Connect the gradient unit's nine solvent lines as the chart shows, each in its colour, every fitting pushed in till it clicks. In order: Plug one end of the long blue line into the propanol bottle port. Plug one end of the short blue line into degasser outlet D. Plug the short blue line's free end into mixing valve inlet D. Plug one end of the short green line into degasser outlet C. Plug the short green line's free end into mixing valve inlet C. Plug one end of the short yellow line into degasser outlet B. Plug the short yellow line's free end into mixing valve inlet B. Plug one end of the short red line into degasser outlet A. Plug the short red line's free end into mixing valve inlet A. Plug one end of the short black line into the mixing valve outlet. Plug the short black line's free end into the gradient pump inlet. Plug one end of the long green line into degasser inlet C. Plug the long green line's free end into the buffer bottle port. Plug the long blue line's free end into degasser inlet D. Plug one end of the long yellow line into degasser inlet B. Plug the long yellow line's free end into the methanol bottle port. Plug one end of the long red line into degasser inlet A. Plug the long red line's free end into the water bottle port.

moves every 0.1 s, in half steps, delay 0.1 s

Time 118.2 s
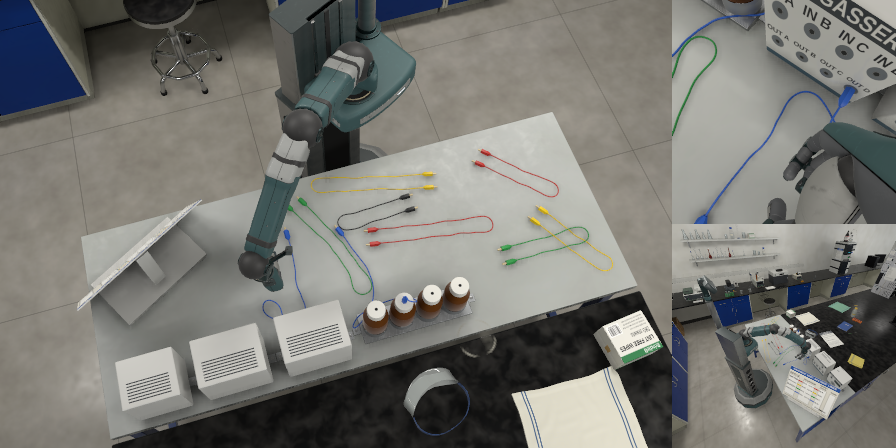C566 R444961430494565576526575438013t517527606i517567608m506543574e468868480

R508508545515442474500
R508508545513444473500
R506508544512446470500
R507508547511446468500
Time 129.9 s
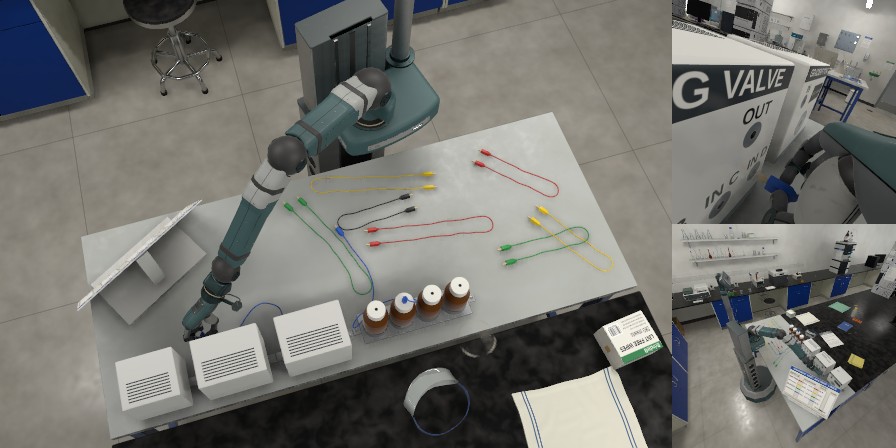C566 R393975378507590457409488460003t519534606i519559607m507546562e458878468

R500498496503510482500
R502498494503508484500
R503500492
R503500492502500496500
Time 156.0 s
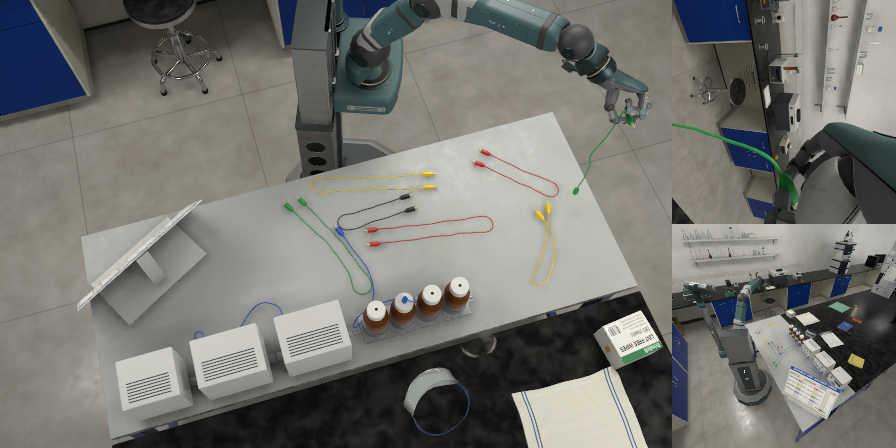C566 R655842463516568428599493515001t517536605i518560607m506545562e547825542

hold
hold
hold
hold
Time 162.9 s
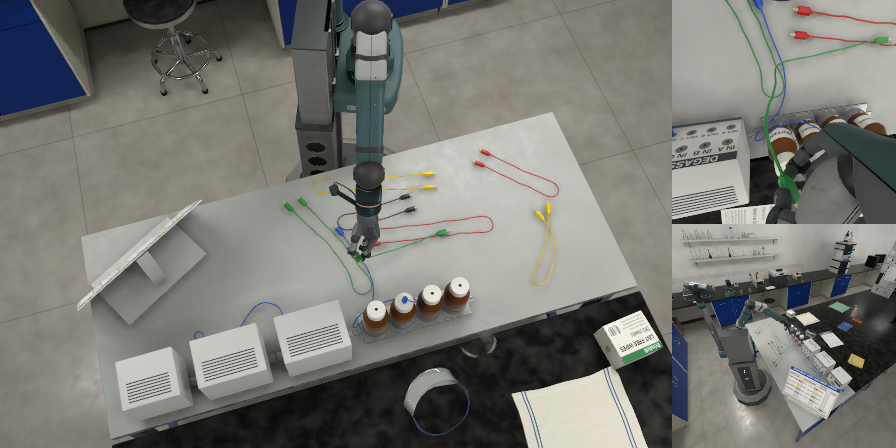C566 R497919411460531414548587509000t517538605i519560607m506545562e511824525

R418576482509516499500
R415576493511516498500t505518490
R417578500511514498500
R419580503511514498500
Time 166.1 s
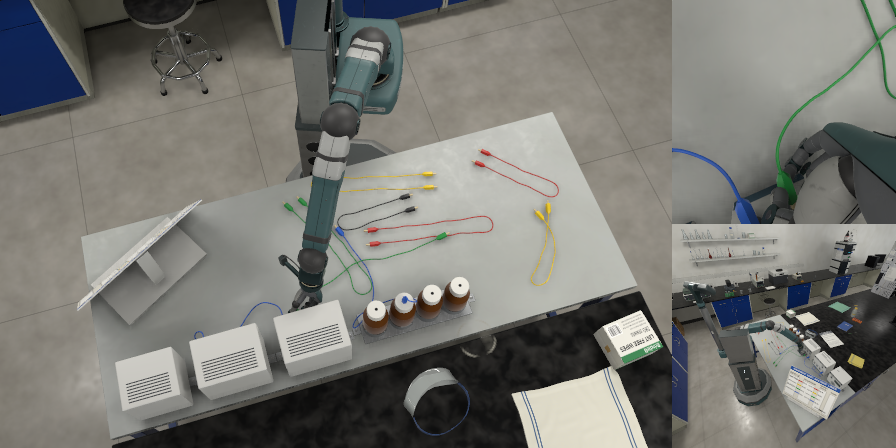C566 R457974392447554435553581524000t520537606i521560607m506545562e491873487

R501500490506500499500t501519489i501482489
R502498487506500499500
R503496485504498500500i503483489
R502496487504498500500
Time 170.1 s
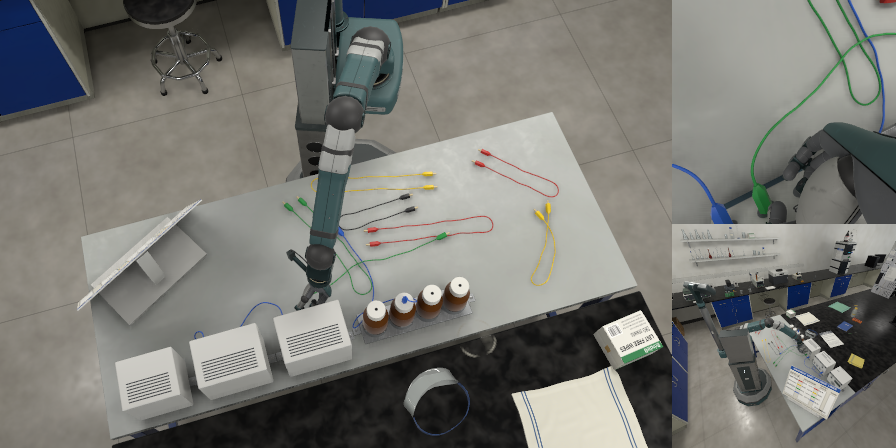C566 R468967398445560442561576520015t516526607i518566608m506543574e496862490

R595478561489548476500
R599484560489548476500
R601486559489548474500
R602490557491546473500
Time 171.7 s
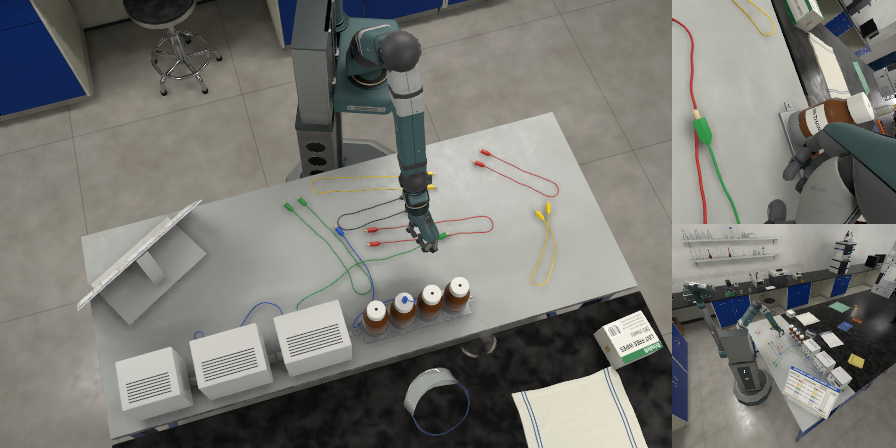C566 R547966446474596493560510421014t517526607i518566608m506543574e527835511

R586542550505534460500
R561554534505528469500
R534558519504520479500
R514540508503512489500
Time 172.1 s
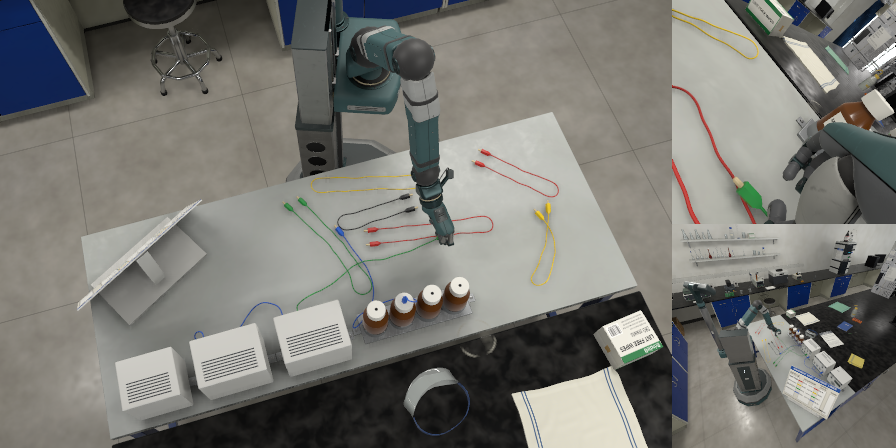C566 R562976454497600500542501409014t517526607i518566608m506543574e535839509

R505514504500504496500
hold
hold
R502508499
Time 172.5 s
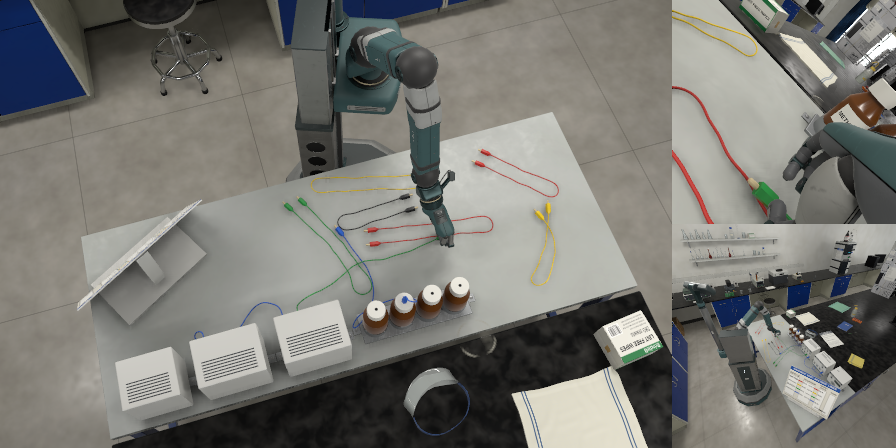C566 R563979455500600500539500408014t517526607i518566608m506543574e538843506

R503518501
R501526502
R500530500
R500528500
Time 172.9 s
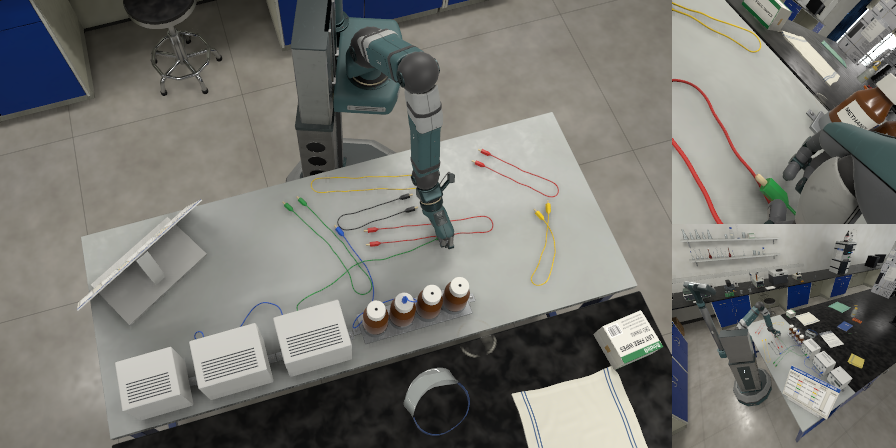C566 R564984455500600500539500408014t517526607i518566608m506543574e539847503

R500520500
R500510500
Ri499501501
hold
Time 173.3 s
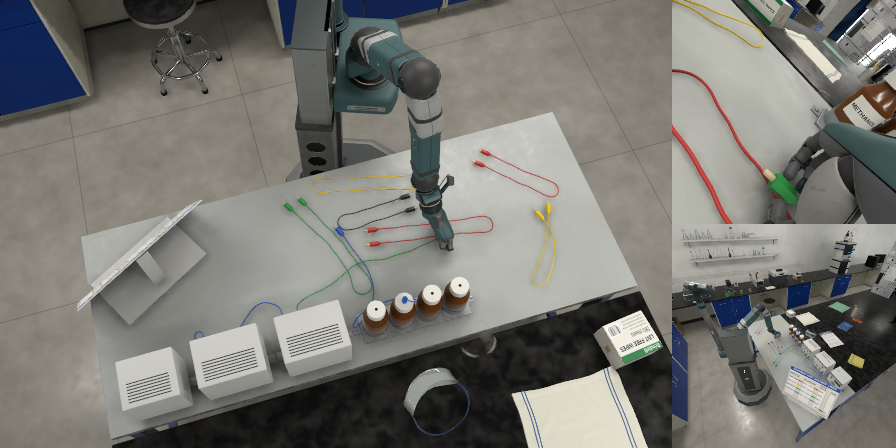C566 R564986455500600500539499408014t517526606i518566607m506543574e539849502

Rt501505500i500496501
R498506501
Ri501496500
Rt500503500i500496500
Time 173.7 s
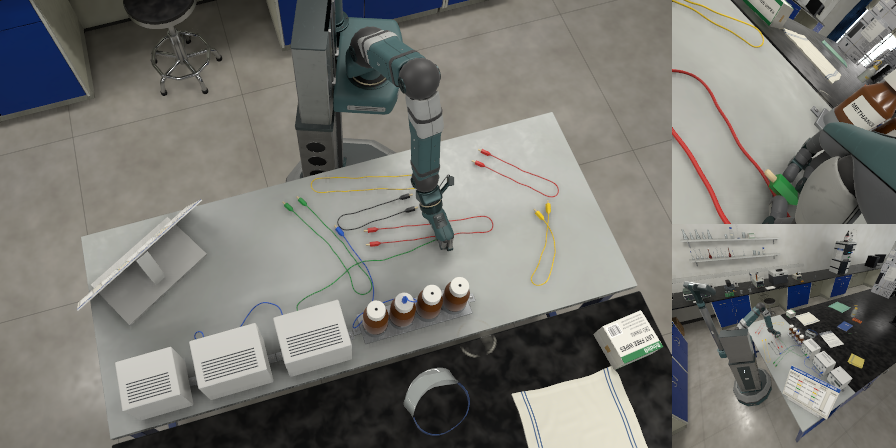C566 R564986455500600499539499408008t517530606i518563607m506543574e539849502

Ri500496501
Ri500496501
Rt500501501i500501501
Rt500501500i500498500
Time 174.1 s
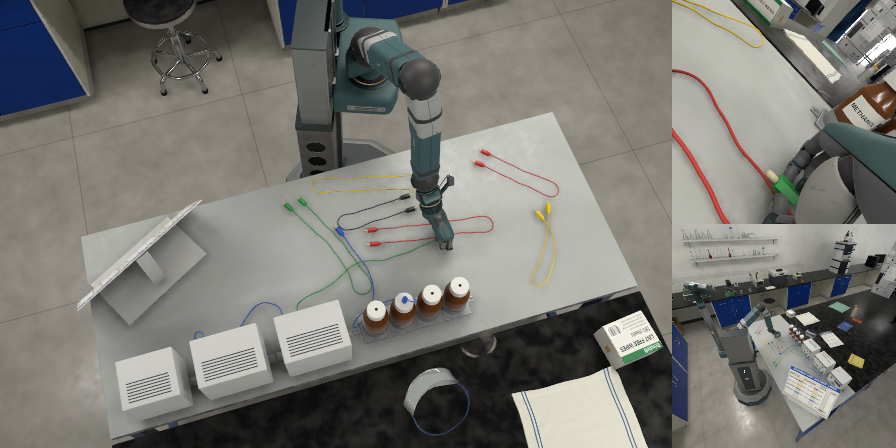C566 R564986455501600499539499408005t517532606i518560607m506543574e539849502

Rt501503499i501496499m500500497
Rt501505498i501494498
Rm500500497
Ri501495498m500500497
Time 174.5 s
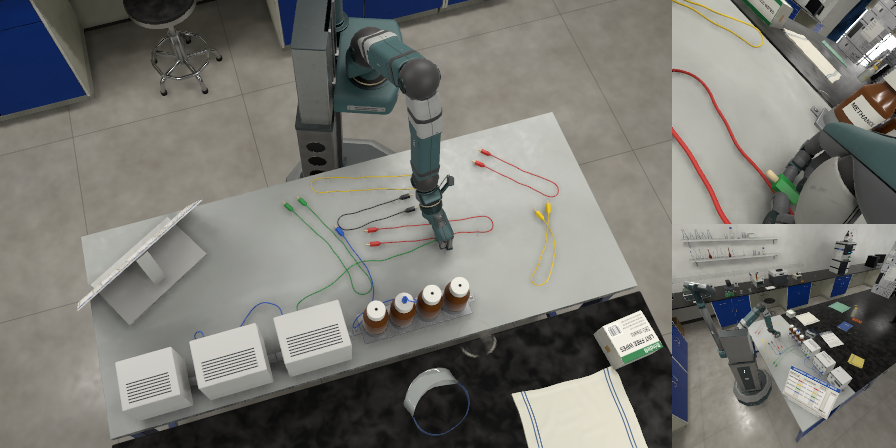C566 R564986455501600499539499408003t518534606i519559607m506543571e539849502

Rm500500497
Rm500500497
Rm500500497
R499504503t501507497i501493497m500500497
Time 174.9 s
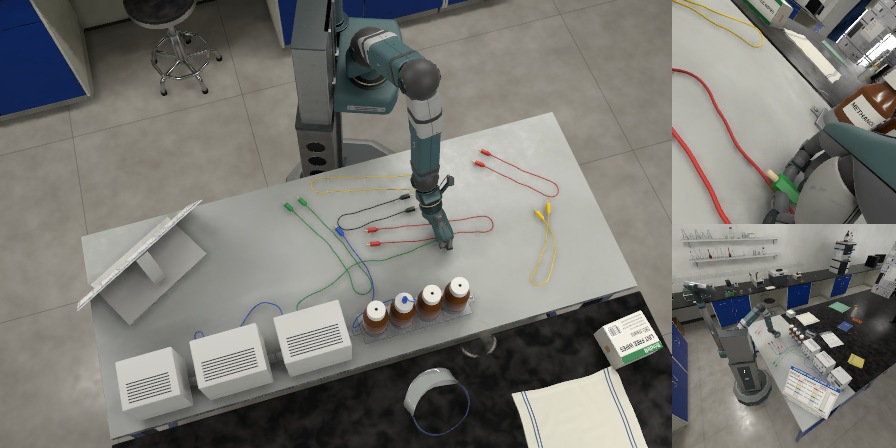C566 R564986455501600499539499408002t518534605i519559607m506544568e539849502

R499496503t501513494i502487494
R499486503t502519489i503482489m500501498
R498480501t503519489i504482489m500501498
R498476501t503519489i504482488
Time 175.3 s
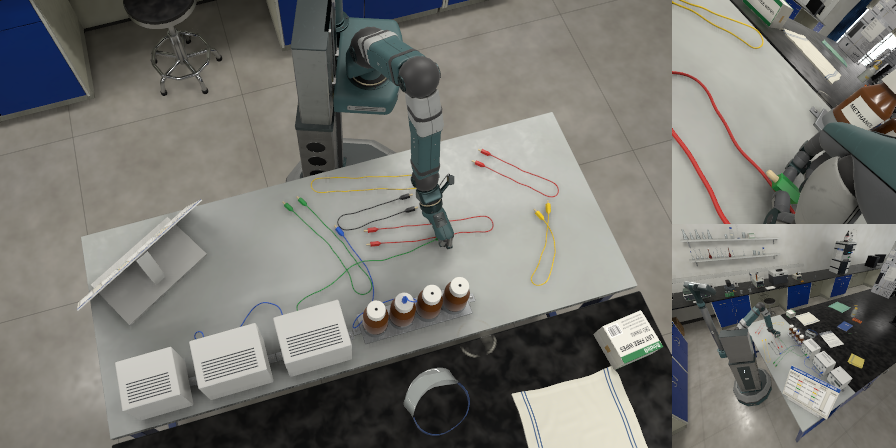C566 R563984455500600500539500408001t517535605i519558607m506544564e539847504

R500476500m500501499
R502478499
hold
R500496500
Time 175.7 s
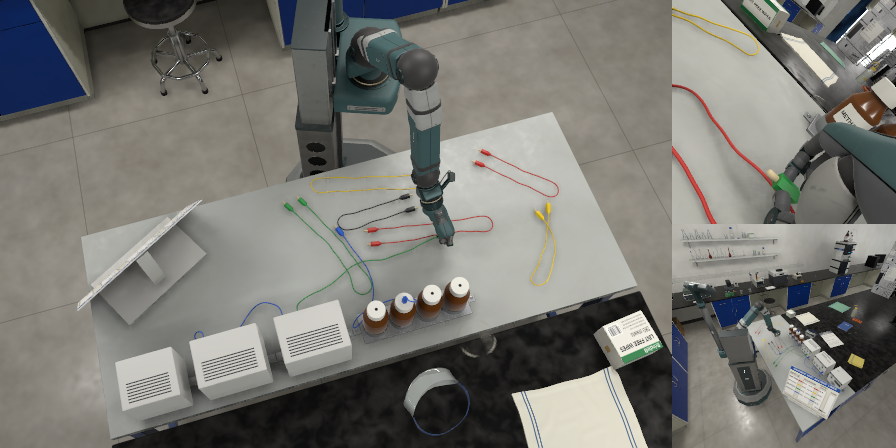C566 R564980455500600500539500408001t517536605i518558607m506545563e538844506

hold
hold
R500508500t503517491i504483490m500500499
R500516500t502514493i503486492
R500520500t501511495i502488494
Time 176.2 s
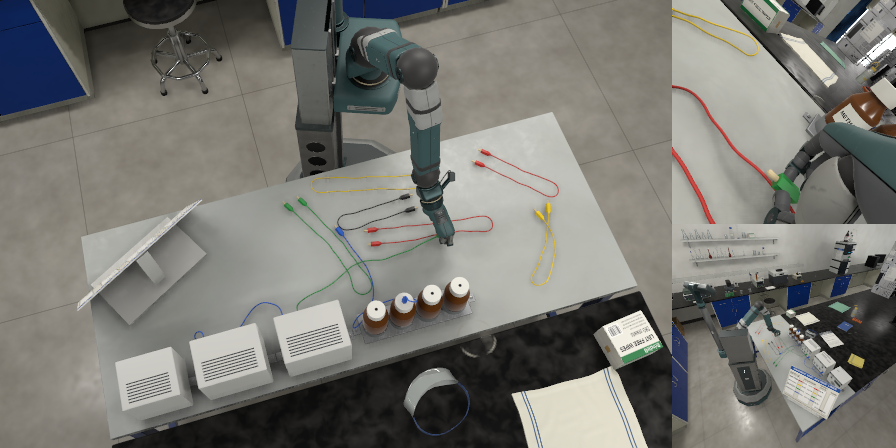C566 R564981455500600500539500408001t518536605i518558607m506545563e538845505

R500520500t501509496i502489495
R500520500t501508497i502490496
R500520500i502491495
Rt501505498i501494496m500499503
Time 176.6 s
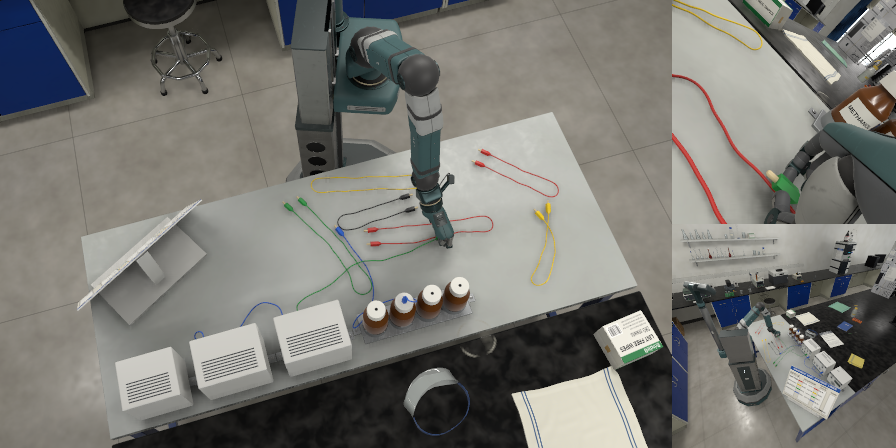C566 R564985455500600500539500408002t517535605i518558608m506545562e539848503

Rt501499501i500501498m500498507
Rt500495501i499506500m500499507
Rt500494501i499506500m500499508
Rt500495501i499505500m500500503
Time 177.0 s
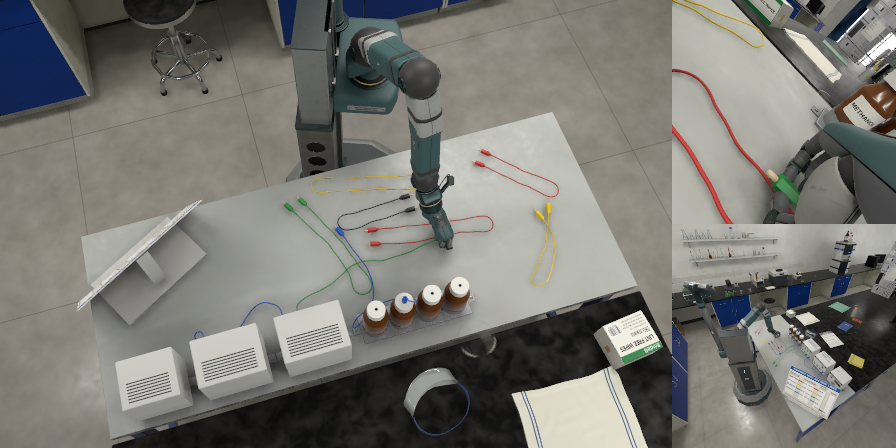C566 R564986455500600500539500408004t518533606i518561607m506543568e539849502

Rt500497500i499504500m500500502
Ri500502500m500500502
Ri500499500
R500498500t500502499
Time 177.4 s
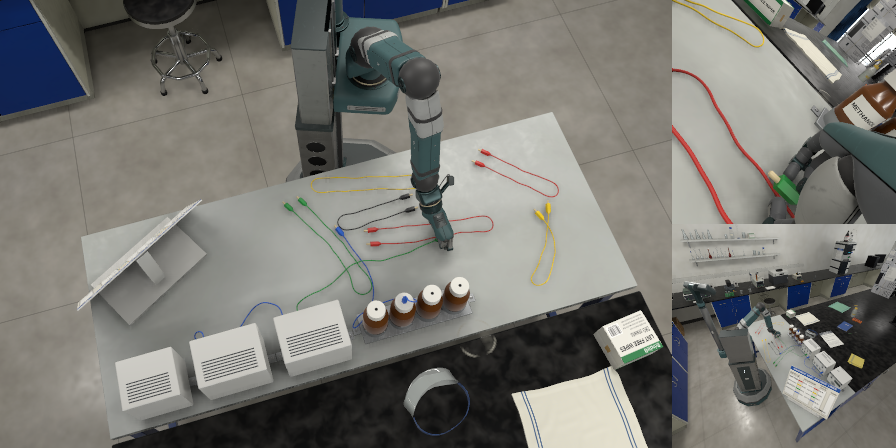C566 R564986455500600500539500408012t517528607i517566607m506543573e539849502

R500494500t500505499i500496499m500501498
Rt501507498i501495498m500500497
Rm500500497
Rt500501501i500497501m500500502
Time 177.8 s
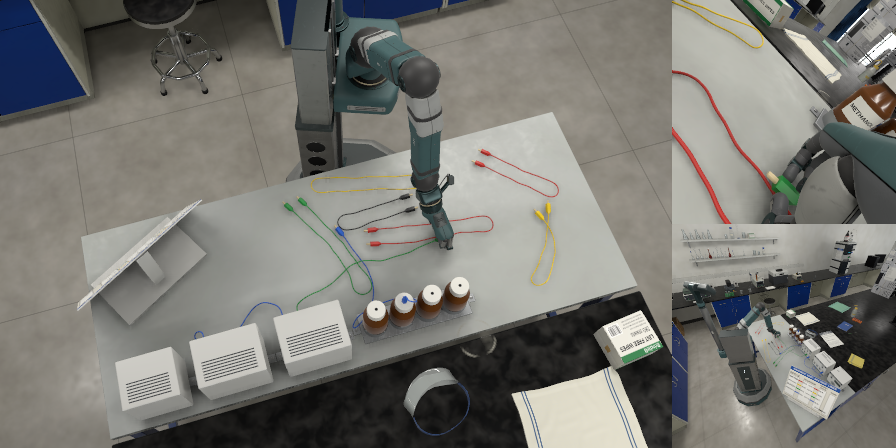C566 R563985455500600500539500408004t518534605i518561606m507543571e539848503

Rt499496501i499501501
Rt499498500i500499500m500500502
Rt500503498i501496498m500500497
Rt501505498i501494498
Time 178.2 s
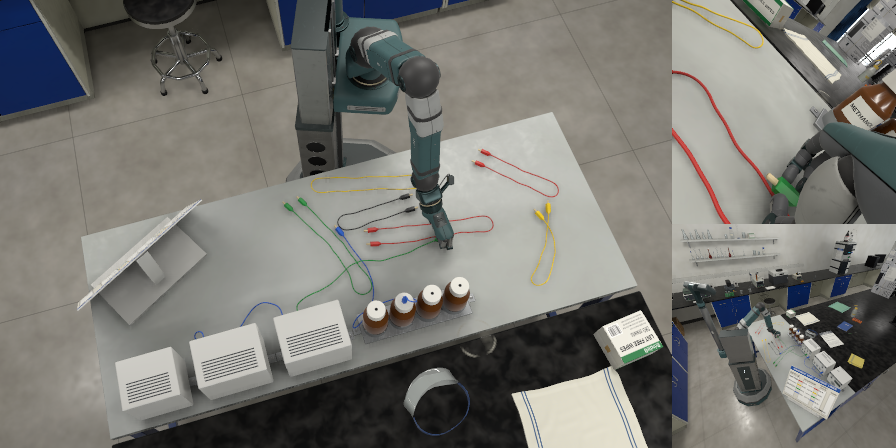C566 R564985455500600500539500408006t517532606i518561607m507543573e539848503

Rm500500497
Rt500504499m500500497
Ri501495498m500500497
Rm500500497
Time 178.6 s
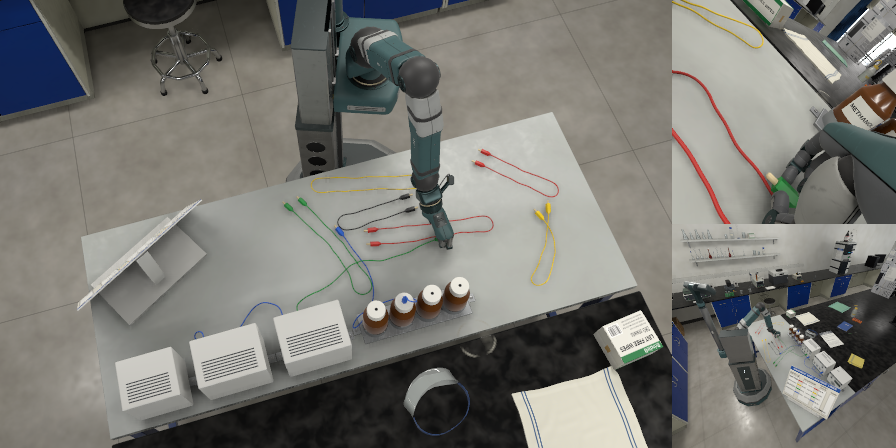C566 R564985455500600500539500408003t518534605i518559607m507543568e539848503

Rt500504499m500500497
Ri501494498m500500497
hold
R500498500t500507497i501492496m500501498
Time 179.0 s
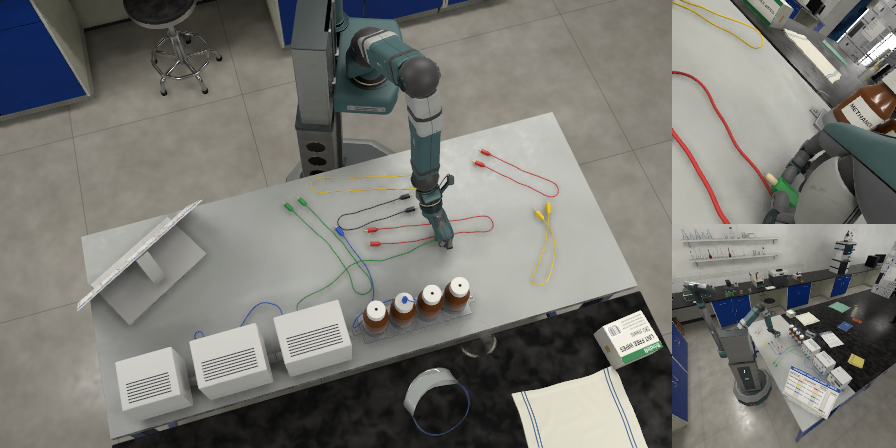C566 R564985455500600500539500408002t518534605i519559608m507543565e539848503

R500492500t501513494i502487492m500501500
R500484500t502519489i504481487m500501500
R500480500m500501500
R500480500t503520488i505480486m500501499
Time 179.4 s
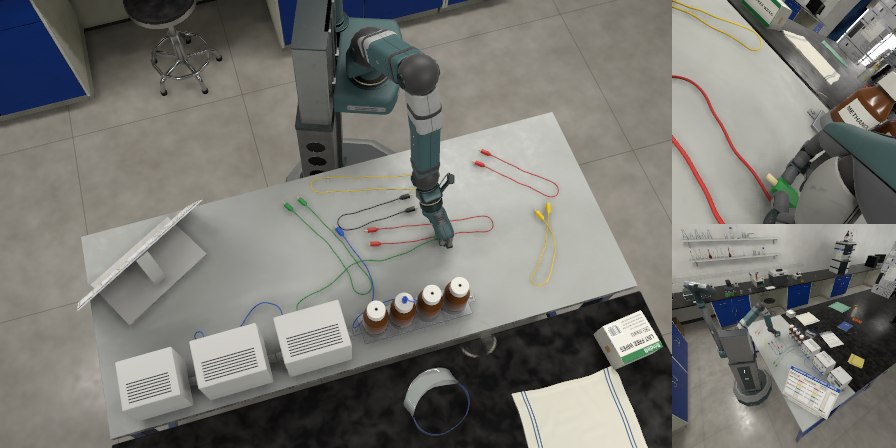C566 R563983455500600500539500408003t518534606i518559608m507544564e539847504

R500478500
R500480500
R500488500
hold
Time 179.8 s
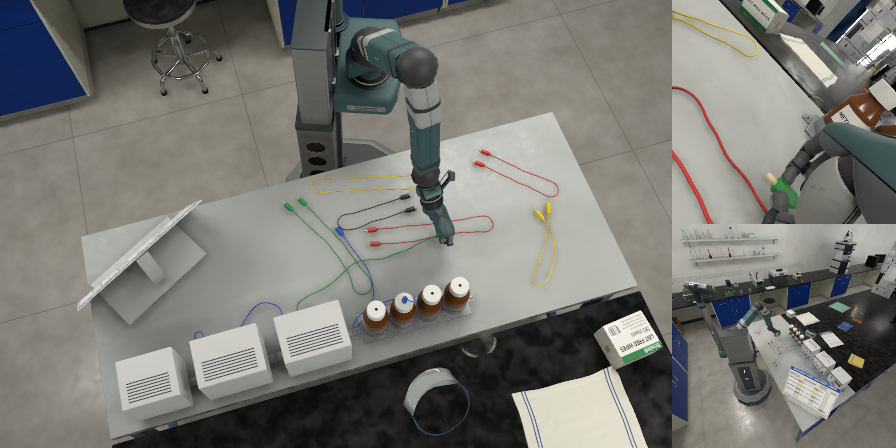C566 R563979455500600500539500408003t518534606i518559608m507545563e538843507

hold
R498488501507508496500
R496478500514518492500
R490472499521530488500
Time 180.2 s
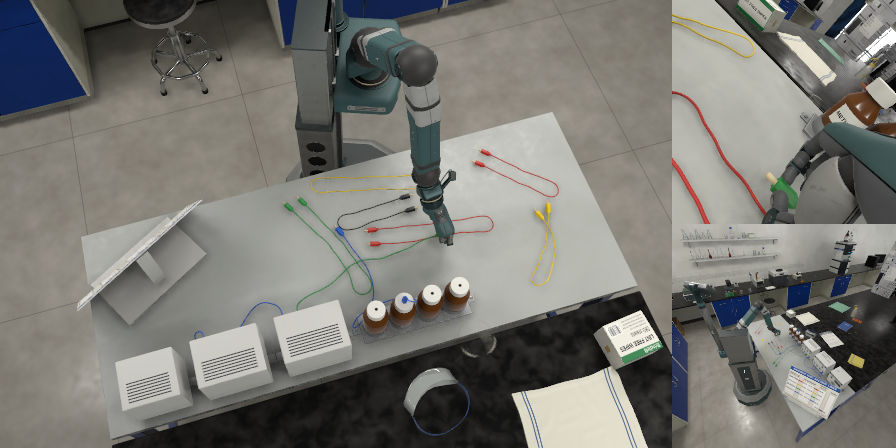C566 R563977455502600503535502406003t519534606i518559608m507545563e537842507

R483474498525538488500
R475476501527544487500
R469480502527548487500
R465486504528550488500
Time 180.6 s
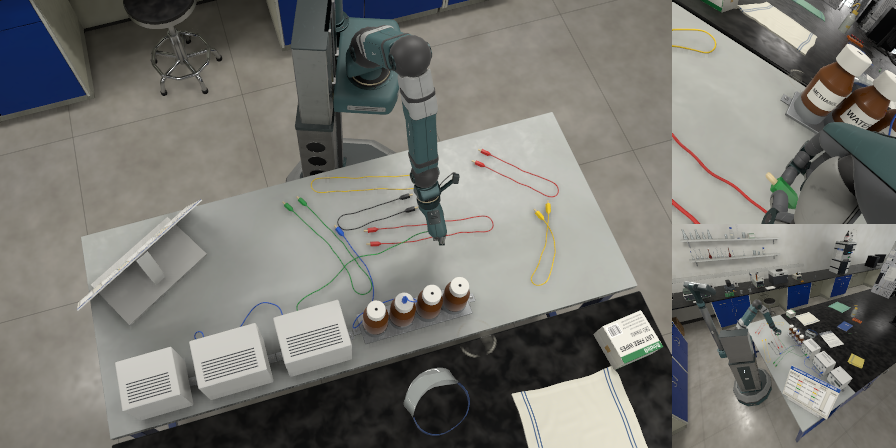C566 R560972456514597518509517402003t519534606i518559608m507545563e534838510

R464490505528552488500
R464492505526552489500
R461494504525552490500
R462496506524552493500
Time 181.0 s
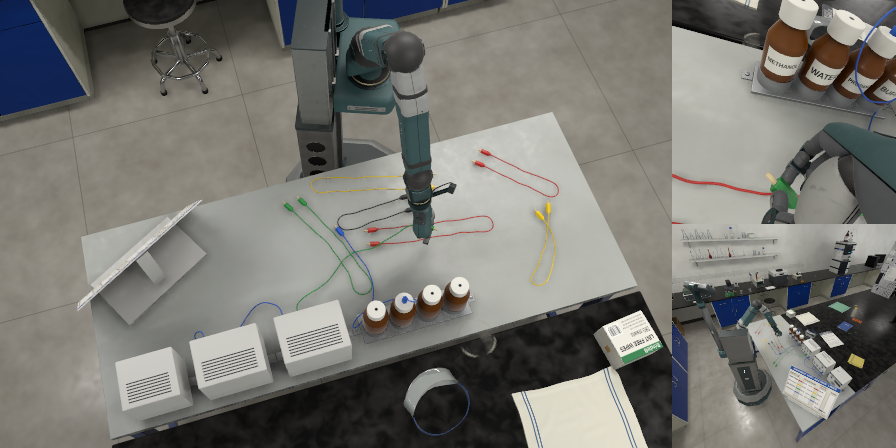C566 R553970458533590528471538412003t519534606i518559608m507545563e528835511

R462498506524552493500
R463500508523550496500
R466502508521546497500
R469502506518542499500
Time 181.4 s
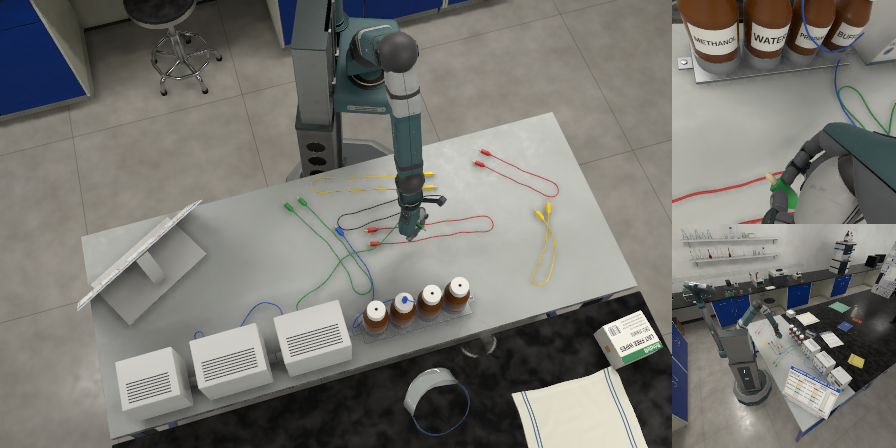C566 R547969459545585528447551432003t519534606i518559608m507545563e526835511

R475500505515536498500
R486500504509522499500t501520488
R494500501
hold
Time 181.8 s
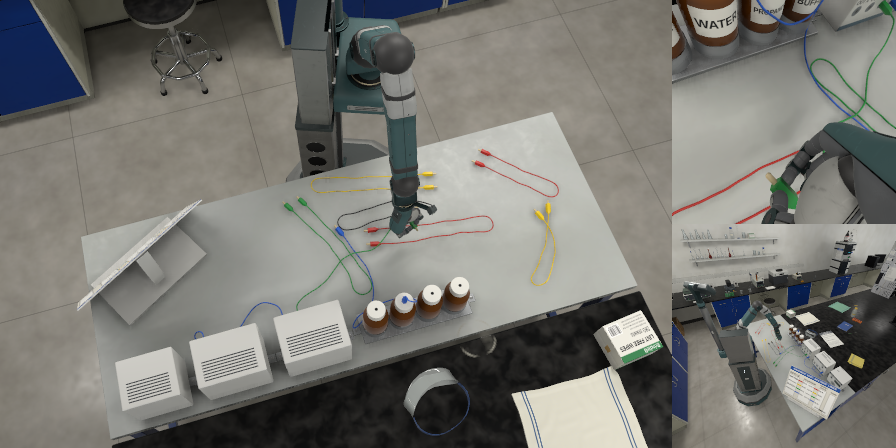C566 R543969460552582525435557450003t518534606i518559608m507545563e524835510

hold
hold
B496500502
B488500506
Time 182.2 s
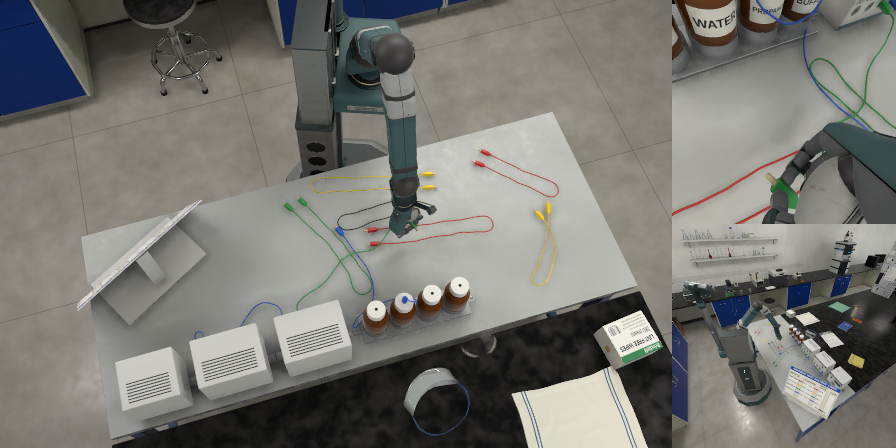C566 R543969460552582525435557450003t518534606i518559608m507545563e523835510

B478500511
B470500515
B462499519
B454499523
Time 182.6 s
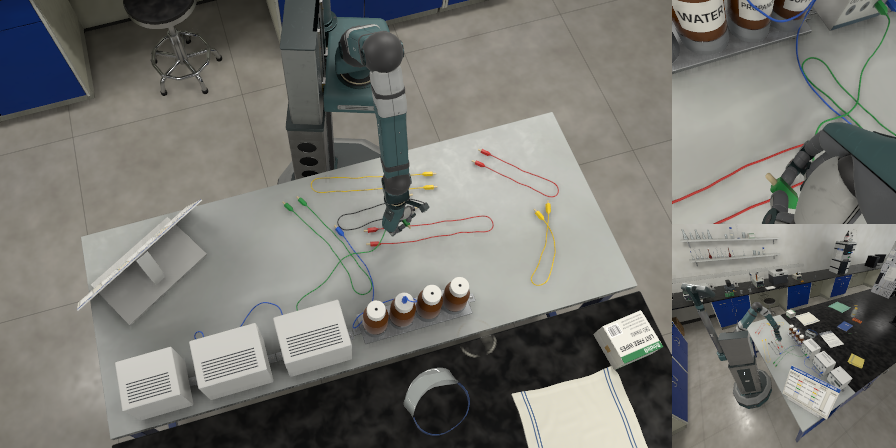C566 R537969462551582527436557448003t518534606i518559608m507545563e517835511

B447499526
R498500501 B441499528
B436498532
B432498534
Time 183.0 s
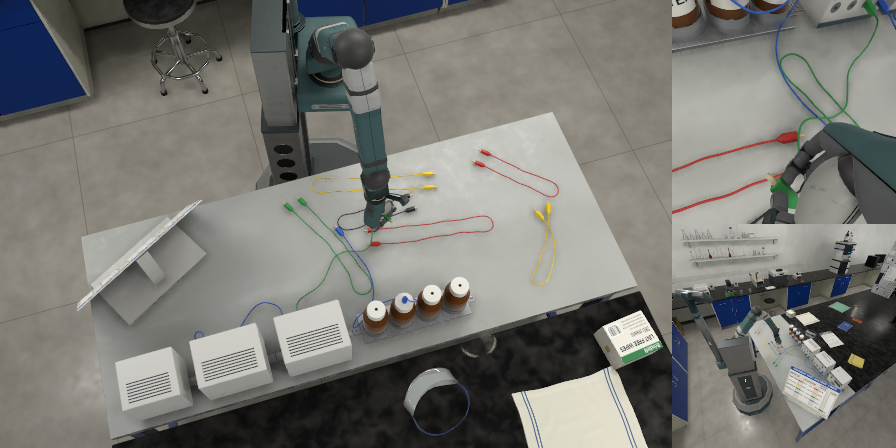C566 R520969468548582531441557442003t518534606i518559608m507545563e494835515

B430498535
B427498535
B426497536
B427497536
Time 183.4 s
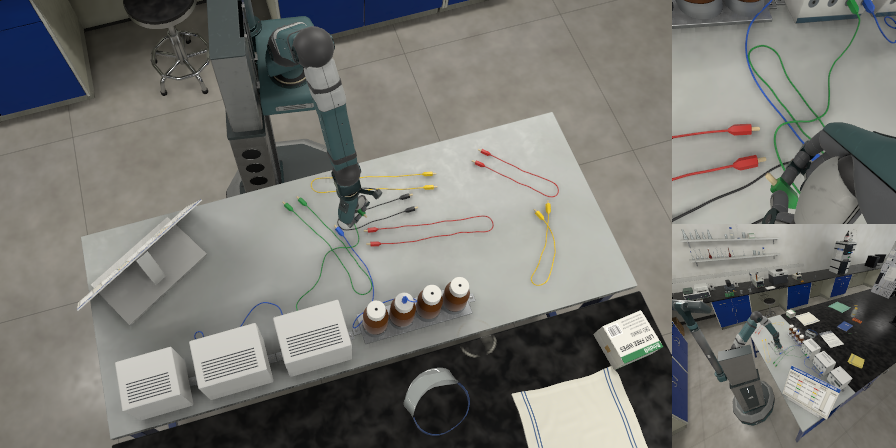C566 R500969472545582536448557436003t518534606i518559608m507545563e470835516

B429497535
B431498532
B434498531
B439498529
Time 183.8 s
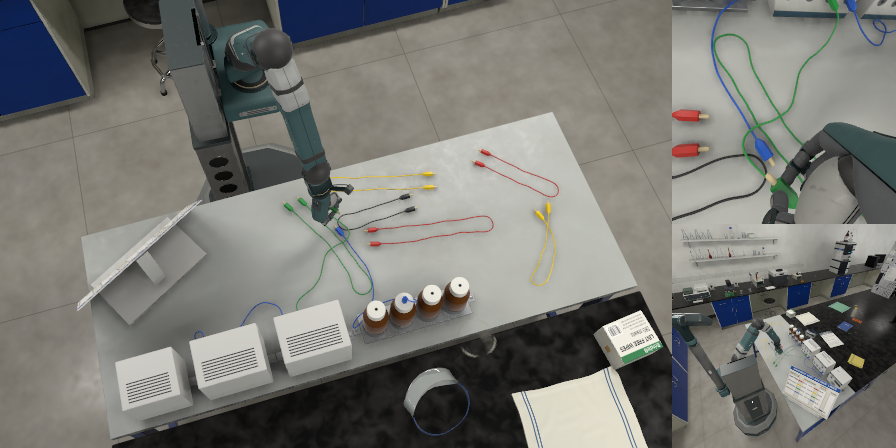C566 R480969474541582540454557431003t518534606i518559608m507545563e446835515

B445498527
B453499522
B460499519
B467499516
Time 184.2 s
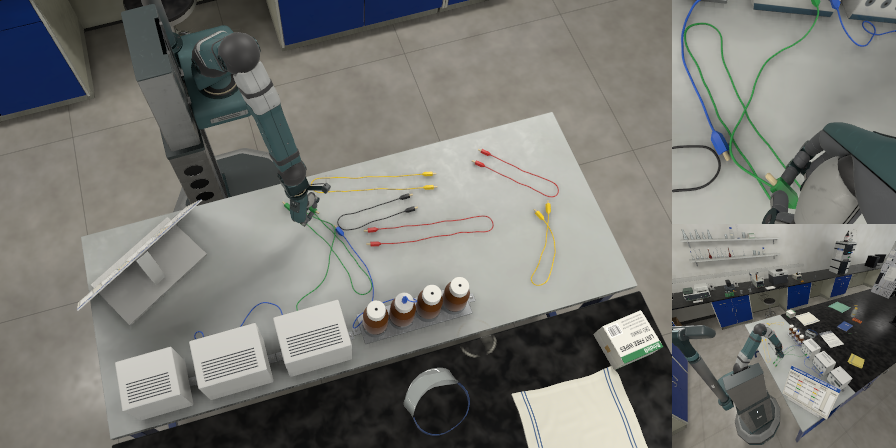C566 R468969474538582543459557429003t518534606i518559608m507545563e433835513

R500500500 B475499512
B485499506
B494500502
Rt501520489i505480485
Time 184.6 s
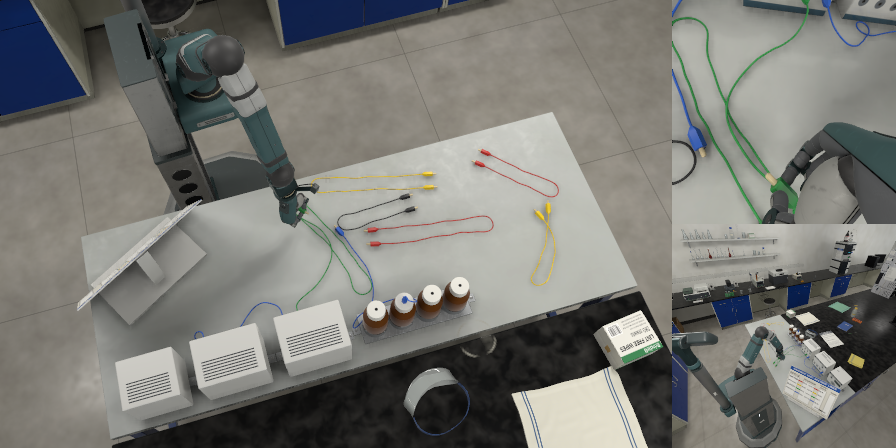C566 R461969473537582544461557427003t518534606i518559608m507545563e423835511

hold
hold
hold
R490502503506518503500 B500500500
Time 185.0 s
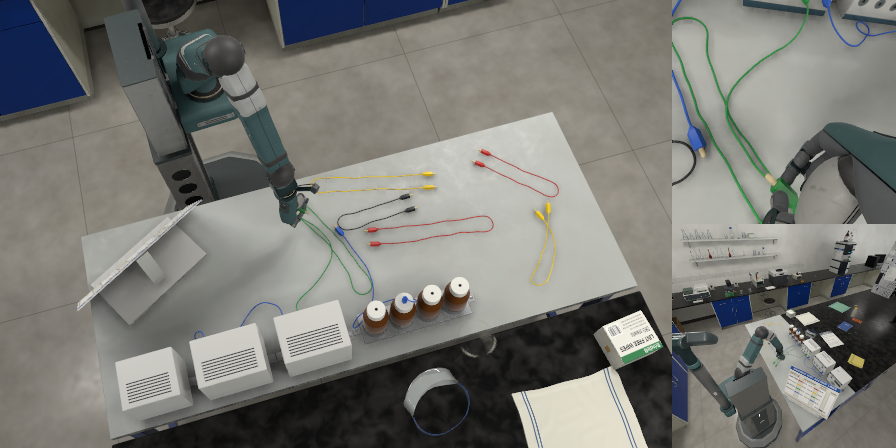C566 R462969473537582544461557427003t518534606i518559608m507545563e424835511

R479502508513536507500
R471502509517548510500
R467504509519552512500
R467506509520556516500
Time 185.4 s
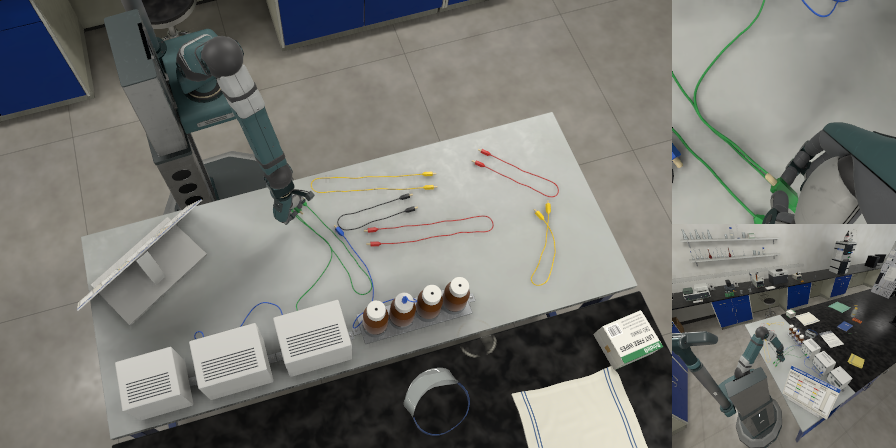C566 R456970475545580540438560450003t518534606i518559608m507545563e422836510

R467506509520558518500
R467506507518558518500
R468508505516558520500
R468510501514556523500
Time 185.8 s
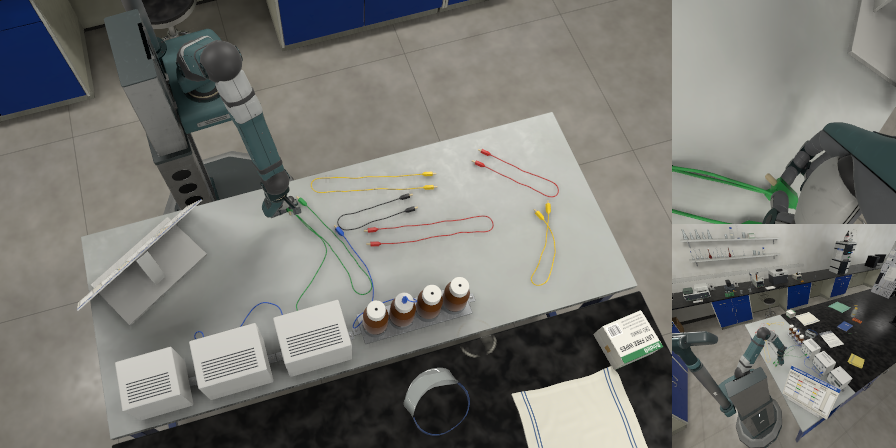C566 R449971476549582530417554489003t518534606i518559608m507545563e422837507

R472510499515556525500
R476510496513552525500
R479512492510546523500
R478516484508540521500
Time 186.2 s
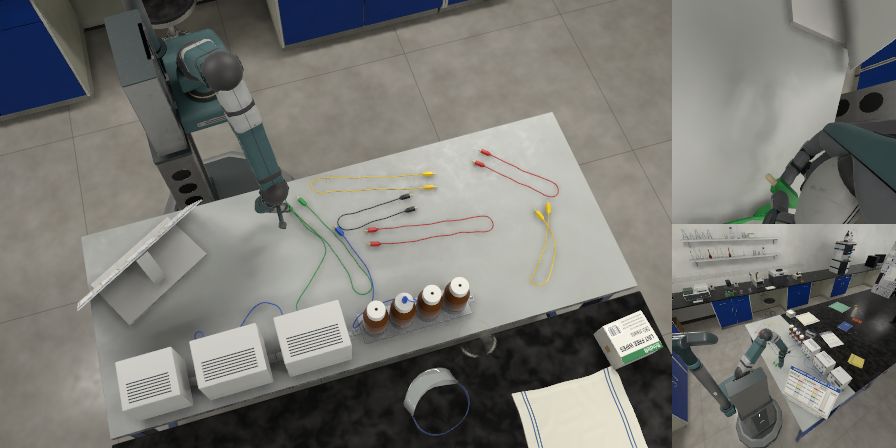C566 R444973475545587520411541522003t518534606i518559608m507545563e422840504

R475520474508534517500
R463530456505530510500
R449538437500526504500
R445530431500524500500
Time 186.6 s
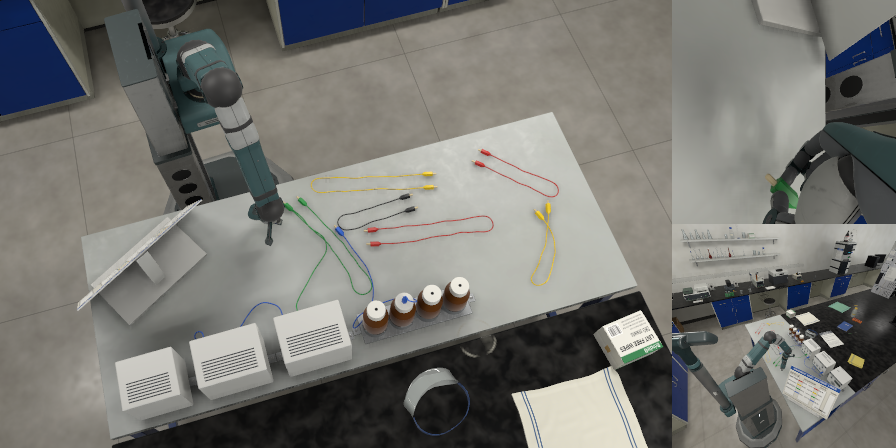C566 R435980465541590513417531547003t518534606i518559608m507545563e419849494

R447516435500520500500
R458508448498516500500
R467506457498512500500
R476506466498510500500
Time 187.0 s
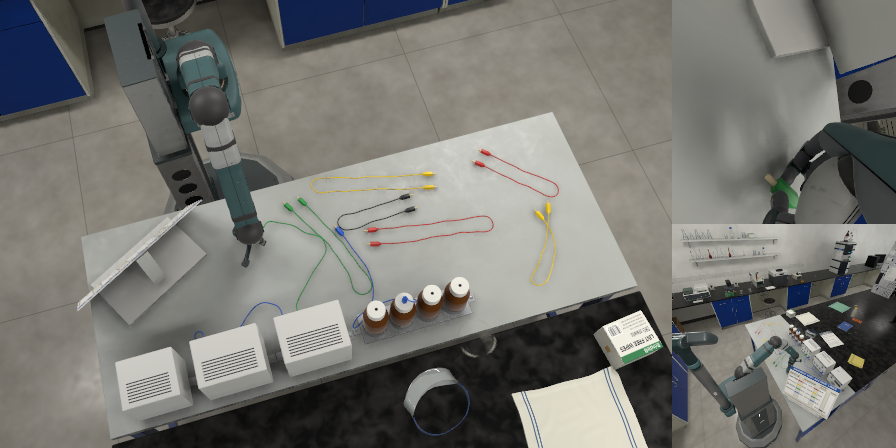C566 R426982454542590508423531556003t518534606i518559608m507545563e413854489

R481506472498508500500
R484506480500506500500
R488504485500504500500
R495502492
